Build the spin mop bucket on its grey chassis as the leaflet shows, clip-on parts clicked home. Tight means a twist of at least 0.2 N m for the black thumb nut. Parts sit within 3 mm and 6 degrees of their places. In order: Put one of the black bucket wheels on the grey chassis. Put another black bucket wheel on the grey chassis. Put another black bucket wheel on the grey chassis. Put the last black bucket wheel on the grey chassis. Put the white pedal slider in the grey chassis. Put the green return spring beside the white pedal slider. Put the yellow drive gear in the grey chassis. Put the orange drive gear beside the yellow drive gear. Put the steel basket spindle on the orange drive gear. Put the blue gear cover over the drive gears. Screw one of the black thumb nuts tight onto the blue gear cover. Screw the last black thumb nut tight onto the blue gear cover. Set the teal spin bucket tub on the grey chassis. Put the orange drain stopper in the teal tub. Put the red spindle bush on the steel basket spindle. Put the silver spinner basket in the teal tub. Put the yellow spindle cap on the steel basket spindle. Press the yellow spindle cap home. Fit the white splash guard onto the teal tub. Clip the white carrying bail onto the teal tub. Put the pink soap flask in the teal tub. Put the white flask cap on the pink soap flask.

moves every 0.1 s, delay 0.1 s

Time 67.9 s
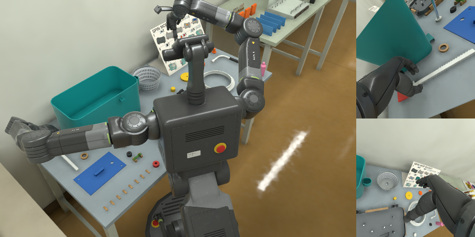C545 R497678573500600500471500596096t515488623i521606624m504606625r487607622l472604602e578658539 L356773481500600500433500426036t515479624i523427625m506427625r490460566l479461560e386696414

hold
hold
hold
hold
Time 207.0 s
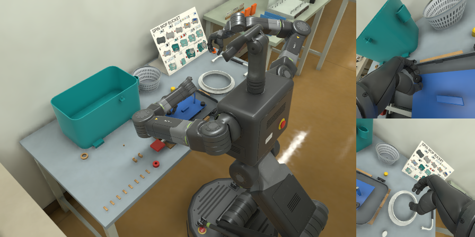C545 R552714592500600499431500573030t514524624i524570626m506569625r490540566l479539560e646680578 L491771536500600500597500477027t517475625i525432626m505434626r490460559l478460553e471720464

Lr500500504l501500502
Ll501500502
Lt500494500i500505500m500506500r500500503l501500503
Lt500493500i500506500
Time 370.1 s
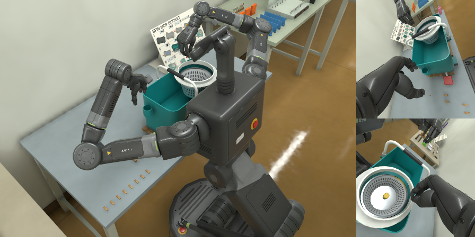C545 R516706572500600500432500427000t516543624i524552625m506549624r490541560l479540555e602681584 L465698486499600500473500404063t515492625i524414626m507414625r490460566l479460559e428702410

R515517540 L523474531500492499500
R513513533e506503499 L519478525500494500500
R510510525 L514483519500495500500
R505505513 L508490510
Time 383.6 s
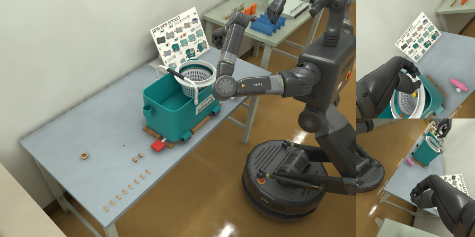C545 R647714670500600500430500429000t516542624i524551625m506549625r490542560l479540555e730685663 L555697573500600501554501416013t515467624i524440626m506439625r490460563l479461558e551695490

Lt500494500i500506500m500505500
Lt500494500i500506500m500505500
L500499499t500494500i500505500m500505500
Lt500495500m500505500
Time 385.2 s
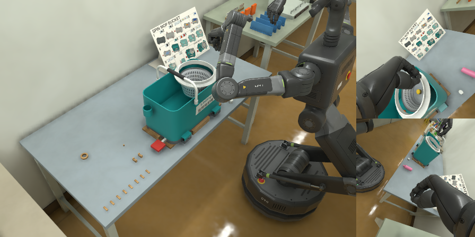C545 R647714670500600500430501429000t516543624i524552625m506549625r490542560l479540555e730685663 L552696570499600501556501417000t515458624i524449625m506449625r490459561l478459555e551695488

hold
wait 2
Lt500499500i500498501m500503498
Lt500513503i502483504m499509489
Lt500526503i498463503m498514471r500500502l501501501
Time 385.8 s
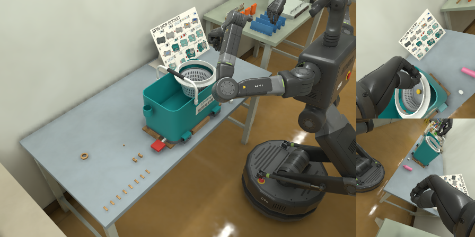C545 R647714670500600500430501429000t516543624i524552625m506549625r490542560l479540555e730685663 L552696570499600501556501417000t515459625i524447626m507450624r490459561l478459555e551695488

Lt497544499i494458499m499508458r500502503l501501502
Lt500540496i491465495m501499464r500501505l501502503
Lt501528496i494479495r500501503
Lt501514497i496487496m501498495r500500502l500500502
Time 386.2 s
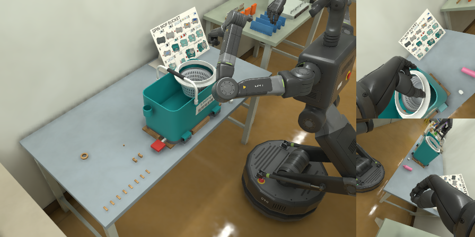C545 R647714670500600500430501429000t516543624i524552625m506549625r490542560l479540555e730685663 L552696570499600501556501417056t514503625i518404627m506459579r490460565l479461558e551695488

Lm501498497
hold
L501499499t500499500i499502500
L508507503500503502500t501494501i500507501
L516517508500507505500t500488501i500512501
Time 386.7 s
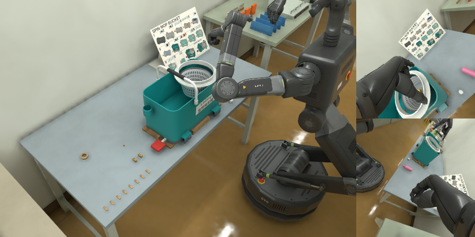C545 R647714670500600500430501429000t516543624i524552625m506549625r490542560l479540555e730685663 L552696570499600501556501417070t515512623i515397625m507456574r490460566l479461559e551695488

L524527513500512509500t500485501
L529531516500514511500t500487500i500504498
L531532517500516512500t500488500i500506499
L529531516500516512500t500494500i500503500
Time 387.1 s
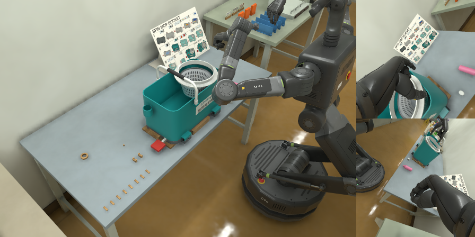C545 R647714670500600500430501429000t516543624i524552625m506549625r490542560l479540555e730685663 L560706575489599501543506410048t515496624i515410626m507456574r490460566l479461559e551699490

L527530514500516511500t500496500i500505500
L527529513500516511500t500499500i500501500
L526528513501516512500t500495500i500506500m500500499r500500499l500500499
L526528514501516512500t500499500i500503500m499500500r500500501l500500501
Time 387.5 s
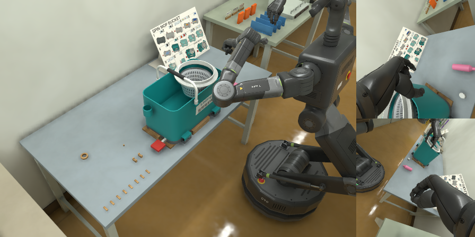C545 R647714670500600500430501429000t516543624i524552625m506549625r490542560l479540555e730685663 L571718582473596505521511403039t515490624i515415625m507456574r490460566l479461559e551706494

L525529513500515511500t500497500i500504500r500499500l501500500
L524529512500515511500t500502500i500499500m500500501r500500501l500500501
L524530511500516512500i500499500
L523530511500516512500i500499500
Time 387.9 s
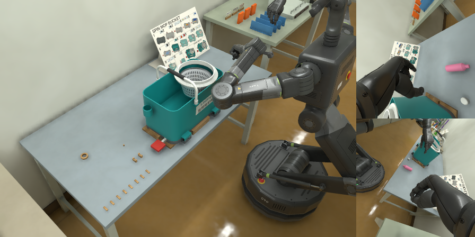C545 R647714670500600500430501429000t516543624i524552625m506549625r490542560l479540555e730685663 L581730589460591512497512401034t515487624i515419626m506456574r490460566l479461560e552713499

L522532511500516512500e505516509
L521534510500516511500
L520536509500516511500
L518539508500516511500
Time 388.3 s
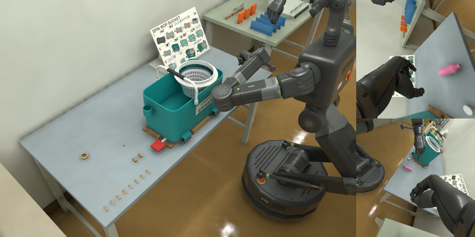C545 R647714670500600500430500429000t516543624i524552625m506549625r490542560l479540555e730684663 L589743594449583522473509404037t515489624i515418626m506456574r490460566l478461560e555720503

L515541507501515511500
L512541505501514510500
L508537502500511508500e506514494
L504530500500507506500e504509495
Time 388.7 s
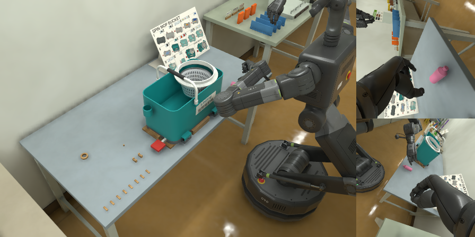C545 R647714670500600500430500429000t516543624i524552625m506549625r490542560l479540555e730685663 L595759598443574534453503412037t515489624i515418626m506456574r490460566l478461560e558729503

L501518499e503506496
L500506499
hold
hold
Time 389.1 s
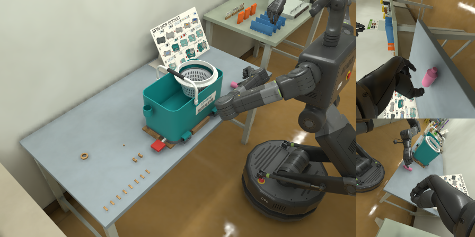C545 R647714670500600500430500429000t516543624i524552625m506549625r490542560l479540555e730685663 L596768598441571537447500415037t515489624i515418626m506456574r490460566l478461560e560732502

L499510499500501500500
L498520499500502500500
L499525499
L500522500500501500500
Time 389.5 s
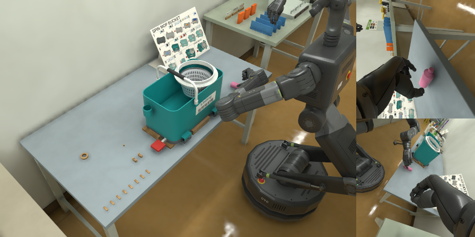C545 R647714670500600500430500429000t516543624i524552625m506549625r490542560l479540555e730685663 L596772598441571538446500416037t515489624i515418626m506456574r490460566l478461560e560733500

L501516499
L500509499
L500503499
L500501499
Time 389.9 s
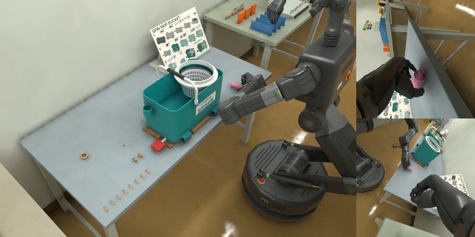C545 R647714670500600500430500429000t516543624i524552625m506549625r490542560l479540555e730685663 L596779599442571538445500416037t515489624i515418626m506456574r490460566l478461560e562736499

hold
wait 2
Lt500495500i500505500
hold
Lt500495500i500505500
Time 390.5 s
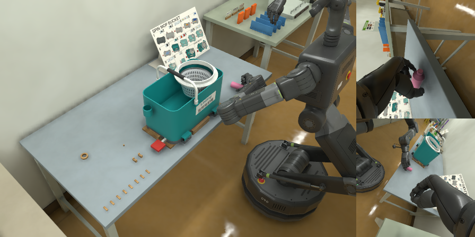C545 R647714670500600500430500429000t516543624i524552625m506549625r490542560l479540555e730685663 L596780599442572538445500416036t515488624i515419626m506456574r490460566l478461560e562737499

Lt500496500i500505500
Lt500496500i500505500
Lt500496500i500506500
Lt500496500i500506500
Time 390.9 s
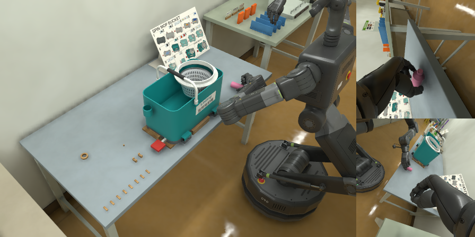C545 R647714670500600500430500429000t516543624i524552625m506549625r490542560l479540555e730685663 L596780599442572538445500416026t515482624i515426626m506456574r490460566l478461560e562737499

Lt500496500i500506500
Lt500496500i500506500
Lt500499500i500502500
Lt500495499i500506498m500500499r500500499l500500499
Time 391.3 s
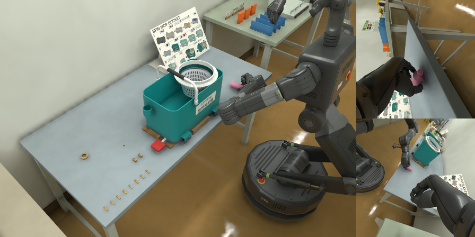C545 R647714670500600500430500429000t516543624i524552625m506549625r490542560l479540555e730685663 L596780599442572538445500416020t515479625i515431626m506456574r490460566l478461560e562737499

Lt500490498i501510497m500500497r500500497l501500497
Lt501488497i502511497
Lm500500497r500500497l501499497
Lt501487497i502511497m500500497r500500497l501500497
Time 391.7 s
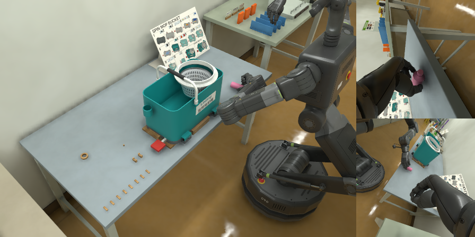C545 R647714670500600500430500429000t516543624i524552625m506549625r490542560l479540555e730685663 L596780599442572538445500416019t515478624i516432625m507456572r490460564l479461557e562737499

Lt501488498i501512497m500500497r500500497l500500498
Lm500500497r500500497l500500498
hold
Lm500500497r500500497l500499498
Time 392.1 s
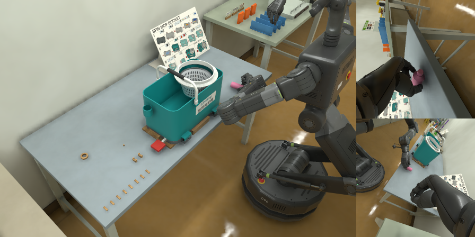C545 R647714670500600500430500429000t516543624i524552625m506549625r490542560l479540555e730685663 L596780599442572538445500416019t515478624i515432625m507456568r491460560l479460554e562737499

L500495499500500499500
L500488499500498497500m500500497r499499498l500499498
L499484499501496494500
L499486500502492489500
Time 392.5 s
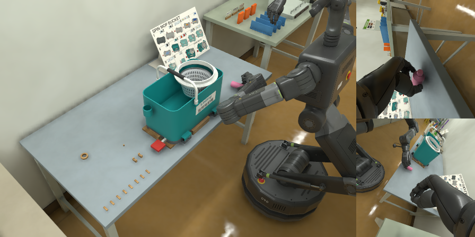C545 R647714670500600500430500429000t516543624i524552625m506549625r490542560l479540555e730685663 L596777599443573537447501415019t515478624i515432625m507456565r490460558l479459552e562736499

L498489500502490485500m500499498r500499499l500499499
L498491500502489484500
L498491499502489484500e500499495
L499492499502489484500r500498499e500500495
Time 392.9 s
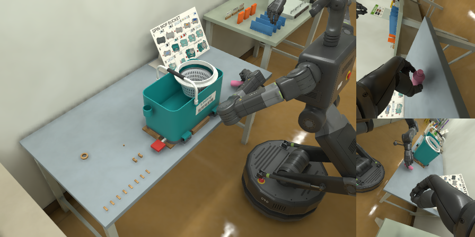C545 R647714670500600500430500429000t516543624i524552625m506549625r490542560l479540555e730685663 L596773599454582533460513409019t515478624i515432625m507455563r490459557l478458551e562736497

L498492499503489484500
L498494500503489484500
L498493500503489484500
L498493499502490483500
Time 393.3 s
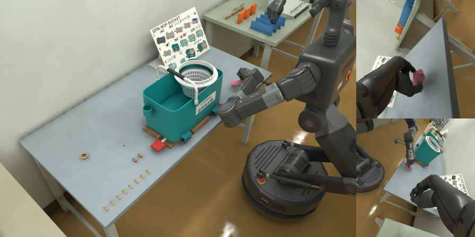C545 R647714670500600500430500429000t516543624i524552625m506549625r490542560l479540555e730685663 L595771599469590530479524405019t515478624i515433625m507455562r490457556l478458551e563737495

L498493499502489484500
L497494499502489484500
L498494499502489484500
L497493499502489484500
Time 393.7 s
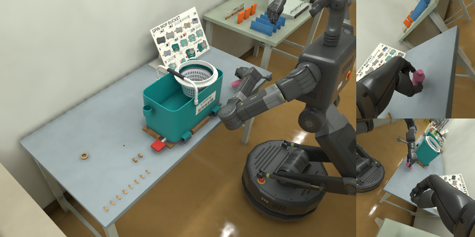C545 R647714670500600500430500429000t516543624i524552625m506549625r490542560l479540555e730684663 L595769599486595529500529404019t515478624i515433625m507455562r490457556l478458551e564738493

L498494499502489484500
L497494499503489484500
L497495499503489484500
L497495499502490484500
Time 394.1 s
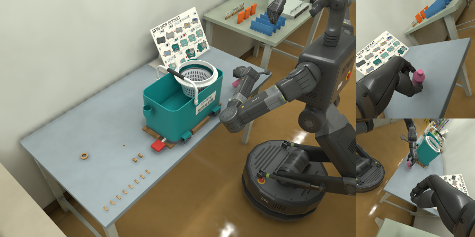C545 R647714670500600500430500429000t516543624i524552625m506549625r490542560l479540555e730684663 L595767599503595532521530407019t515478624i515433625m507455562r490457556l478458551e565740490

L497495500502490484500e502502495
L497494500502489484500e502502495
L497495499502489484500
L497495499502489484500
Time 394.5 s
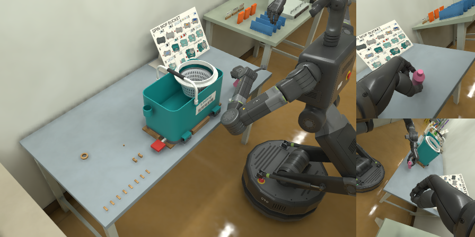C545 R647714670500600500430500429000t516543624i524552625m506549625r490542560l479540555e730685663 L594765599520591536542525413019t515478624i515433625m507455562r490457556l478458551e567741487

L496496500502489484500
L496496501503489484500
L495497501503489484500
L494498501502489484500
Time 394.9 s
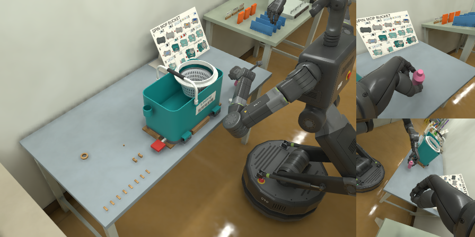C545 R647714670500600500430500429000t516543624i524552625m506549625r490542560l479540555e730684663 L593763600534584543559517421019t515478624i515433625m507455562r490457556l478458551e569744485

L494500501502490484500
L495501501502490485500
L495502501502492488500
L496504501501494491500
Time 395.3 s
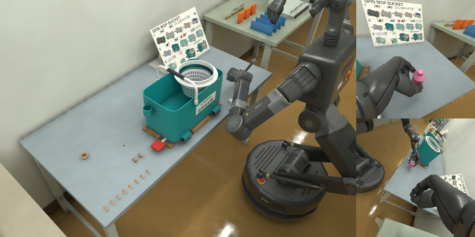C545 R647714670500600500430500429000t516543624i524552625m506549625r490542560l479540555e730684663 L591763601544574551572504431019t515478624i515433625m507455562r490457556l478458551e572747484

L497504501501496495500
hold
L500499499
L500499498500500500500
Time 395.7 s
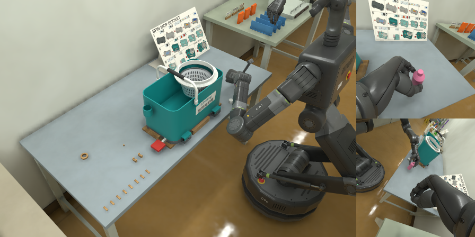C545 R647714670500600500430500429000t516543624i524552625m506549625r490542560l479540555e730684663 L590765602546570554576500435019t515478624i515432625m507455562r490457556l478458551e574749483

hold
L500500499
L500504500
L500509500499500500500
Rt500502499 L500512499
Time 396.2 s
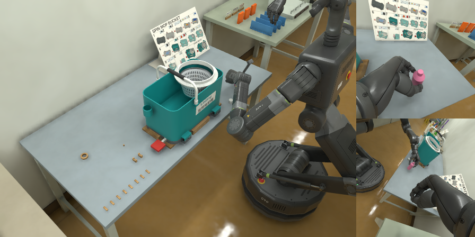C545 R647714670500600500430500429000t516543624i524552625m506549625r490542560l479540555e730684663 L590766602547570554576500435019t515478624i515432625m507455562r490457556l478458551e574749483

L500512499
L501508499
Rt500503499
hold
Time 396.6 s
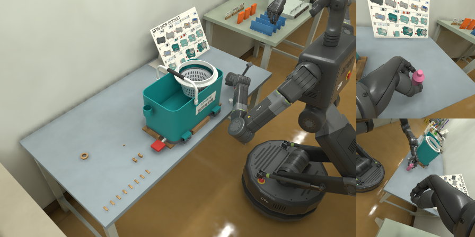C545 R647714670500600500430500429000t516542624i524551625m506549625r490542560l479540555e730684663 L590771602547571553576499435019t515478624i515433625m507455562r490457556l478458551e576750483

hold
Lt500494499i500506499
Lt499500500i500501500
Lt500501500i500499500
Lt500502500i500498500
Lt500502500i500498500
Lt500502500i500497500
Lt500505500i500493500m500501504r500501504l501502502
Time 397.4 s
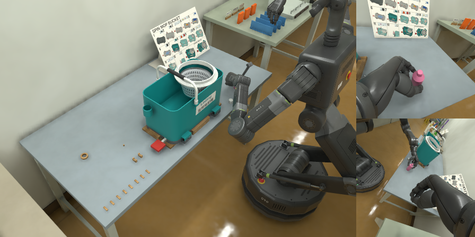C545 R647714670500600500430500429000t516542624i524551625m506549625r490542560l479540555e730684663 L590770602546571553576499435023t515481624i515430625m507455562r490457556l478458551e576750483

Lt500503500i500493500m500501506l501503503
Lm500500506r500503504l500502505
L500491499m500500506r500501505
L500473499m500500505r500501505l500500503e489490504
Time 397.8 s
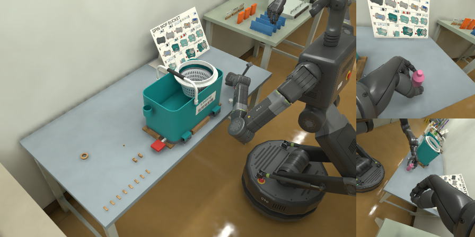C545 R647714670500600500430500429000t516542624i524551625m506549625r490542560l479540555e730684663 L590770602546571553576499435030t515484624i515423625m507456568r490459560l479461554e576750483

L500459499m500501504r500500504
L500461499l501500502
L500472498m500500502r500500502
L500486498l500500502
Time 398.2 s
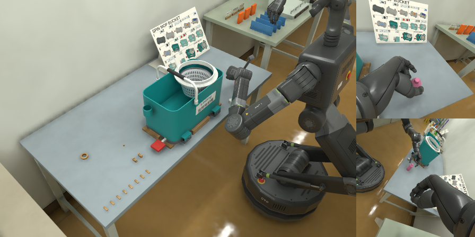C545 R647714670500600500430500429000t516542624i524551625m506549625r490542560l479540555e730684663 L590758602546571553576499435030t515484624i515422625m507457573r490460565l479461557e571746485

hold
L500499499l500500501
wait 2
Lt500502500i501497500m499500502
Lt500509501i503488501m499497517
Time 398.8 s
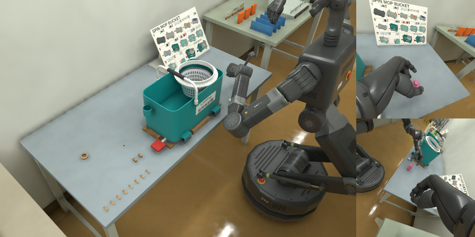C545 R647714670500600500430500429000t516542624i524551625m506549625r490542560l479540555e730684663 L590755602547571553576499435030t515484624i515422625m507456575r490460566l479461559e570745486

Lt500519501i505481501m498482538
Lt500524499i505480500m500450546
Lt500518497i506484497m501447532
Li504491498m502461511
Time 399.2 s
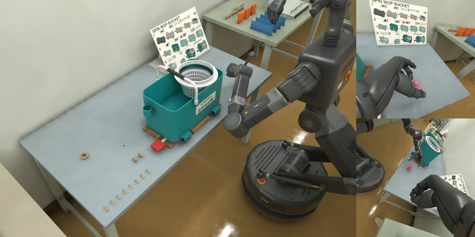C545 R647714670500600500430500429000t516542624i524551625m506549625r490542560l479540555e730684663 L590755602547571553576499435067t515503625i520403626m504438615r490460566l479461559e570745486

Rt500504499 Lm501480500
hold
hold
Lm500498500
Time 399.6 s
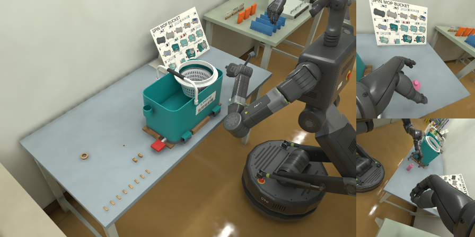C545 R647714670500600500430500429000t516542624i524552625m506549625r490542560l479540555e730684663 L590755602547571553576499435096t515511623i523394624m506396625r490460566l479461559e570745486

Rt500503499 L500498499499501501500t500489502i500505501m500505500
L501497499496502505500t500484502i500510501m500511500
L501496500492504509500t500484501i500512501m500512500
L502496501490505512500t500489500i500512500m500512500
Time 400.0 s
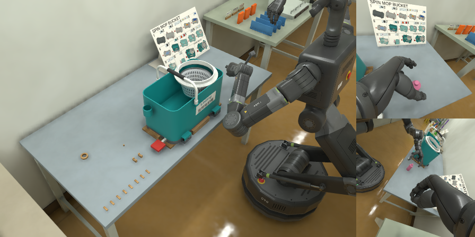C545 R647714670500600500430501429000t516543624i524552625m506549625r490542560l479540555e730684663 L590755602544575550574500433082t515500625i523402626m506402625r490460566l479461559e569744487

L502495501488506514500t500496500i500510500m500510500
L502496501488506515500t500498500i500504500m500505500
L502495501488506515500i500503500m500503500
L502496501487506514500
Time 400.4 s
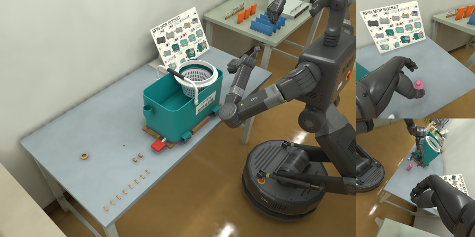C545 R647714670500600500430501429000t516543624i524552625m506549625r490542560l479540555e730684663 L590754602532589533569502427065t515493624i523413626m506413625r490460566l479461559e565740497

L503496501487506514500
L503497501488506514500
L503498500488506515500e494484529
L503499500489506514500
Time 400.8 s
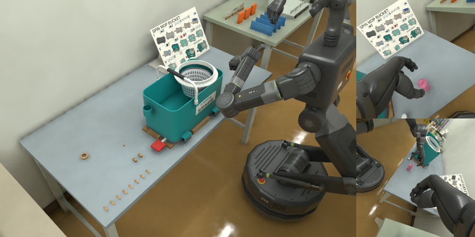C545 R647714670500600500430501429000t516543624i524552625m506549625r490542560l479540555e730684663 L590753602515598514562502421063t515492624i523414626m506414625r490460566l479461559e562735509

L503501500490505511500
L502504500493504508500
L501504500496502505500
L500503499
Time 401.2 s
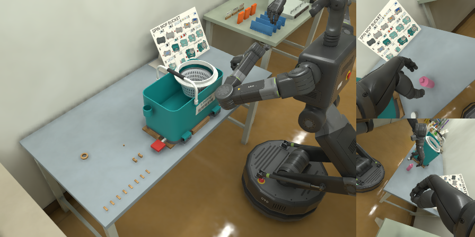C545 R647714670500600500430500429000t516543624i524552625m506549625r490542560l479540555e730685663 L591754602501600501556500417063t515492624i523414626m506414625r490460566l479461559e561731518

hold
hold
hold
L501508499t500496500i500504500m500505500
L501517499
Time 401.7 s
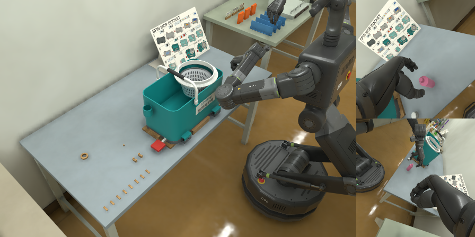C545 R647714670500600500430500429000t516543624i524552625m506549625r490542560l479540555e730685663 L591755602500600500556500417063t515492624i523414626m506414625r490460566l479461559e561731519

L500523499t500496500i500504500m500505500
L500522499t500496500i500505500m500505500
L500517499t500496500i500505500m500505500
L500511499t500496500i500505500m500505500
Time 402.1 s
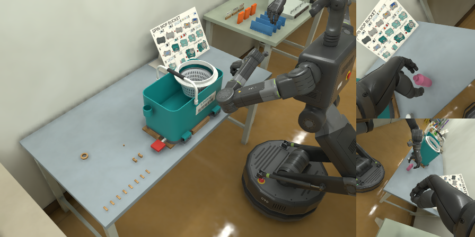C545 R647714670500600500430500429000t516543624i524552625m506549625r490542560l479540555e730685663 L591764602500600500556500417051t515487624i523421626m506421625r490460566l479461559e563735517

L500505499t500496500i500505500m500505500
Lt500496500i500505500m500505500
Lt500496500i500506500m500505500
Lt500496500i500506500m500505500
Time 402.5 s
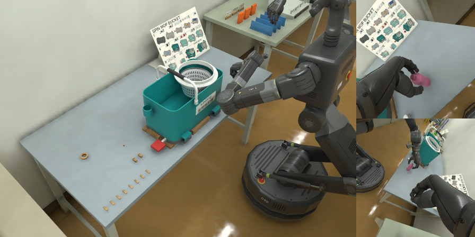C545 R647714670500600500430500429000t516543624i524552625m506549625r490542560l479540555e730685663 L591767602500600500556500417040t515482624i523427626m506427625r490460566l479461559e563736516

Lt500495500i500506500m500505500
Lt500495500i500506500m500505500
Lt500499500i500506500m500505500
Lt500497499i500502499m500501499
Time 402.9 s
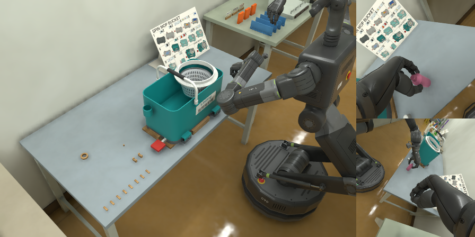C545 R647714670500600500430500429000t516543624i524552625m506549625r490542560l479540555e730685663 L591766602500600500556500417031t515479625i523433626m506432626r490460566l479461559e563736516

Lt501492498i500503498m500502498r500500498l500500499
Lt501486497i500504498m500503498r500500497l501500497
Li499505499m500505499
Li499506499m500505499r500500497l501499497
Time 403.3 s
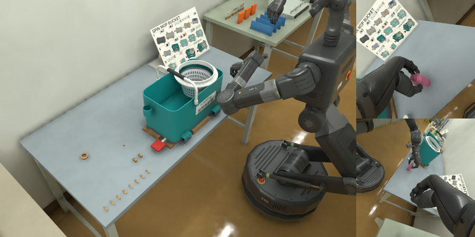C545 R647714670500600500430500429000t516543624i524552625m506549625r490542560l479540555e730685663 L591766602500600500556500417030t515478624i524433625m506433625r490460564l479461558e563736516

Lt501489498r500500497
Lr500500497l500500498
Lr500500497l500500498
L500492499
